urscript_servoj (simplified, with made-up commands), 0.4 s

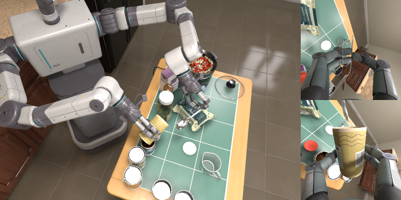R joints 93 4 -62 74 -130 68 -119, 689 183 262, 65 44 -62, 73 -14 67, 55, tips 0 -37 145, 12 35 146, -12 34 146. L joints 123 68 -99 96 -114 67 47, 698 411 258, 72 19 -67, 65 16 74, 0, tips 0 9 129, 12 -5 129, -12 -5 130. Torso joints 215. Camera 978 16 999, -47 26 -84, 46 89 1
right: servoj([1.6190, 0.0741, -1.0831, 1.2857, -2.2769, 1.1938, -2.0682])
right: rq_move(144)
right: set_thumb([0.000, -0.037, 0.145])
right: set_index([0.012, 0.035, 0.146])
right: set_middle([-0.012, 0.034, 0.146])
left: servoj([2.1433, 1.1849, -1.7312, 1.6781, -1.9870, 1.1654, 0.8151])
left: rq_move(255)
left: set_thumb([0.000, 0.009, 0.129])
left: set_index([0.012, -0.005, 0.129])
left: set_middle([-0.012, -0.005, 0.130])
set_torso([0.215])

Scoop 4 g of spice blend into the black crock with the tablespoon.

right: servoj([1.7405, -0.1155, -1.1447, 1.0422, -2.2901, 1.2746, -2.1920])
right: rq_move(174)
right: set_thumb([0.000, -0.017, 0.140])
right: set_index([0.012, 0.018, 0.143])
right: set_middle([-0.012, 0.018, 0.143])
left: servoj([2.1558, 1.4851, -1.7043, 2.0121, -2.3489, 0.9991, 0.9386])
left: set_thumb([0.000, -0.008, 0.116])
left: set_index([0.012, 0.008, 0.121])
left: set_middle([-0.012, 0.012, 0.117])
